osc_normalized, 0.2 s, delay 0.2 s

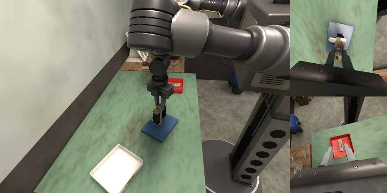R 482 -154 181, -64 -8 -77, -12 99 0, 36. L 439 215 159, 0 0 -100, -94 34 0, 22. Camera 299 743 640, 29 -73 -62, -94 -32 -7

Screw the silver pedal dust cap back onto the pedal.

[0.000, 0.000, 0.000, 0.000, 0.000, 0.000, 0.34, -0.002, 0.001, 0.000, 0.000, -0.006, -0.464, 1.00]
